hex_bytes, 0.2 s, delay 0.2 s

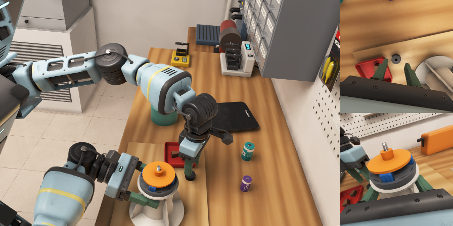R 3 628 490, 95 26 -19, -20 1 -98, 79. L 102 665 610, 0 100 0, -47 1 -88, 45. Base. Camera 729, 3 61 79, 100 -5 0

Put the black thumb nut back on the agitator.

8008008008008008005C77F58038B480080080097F800800800
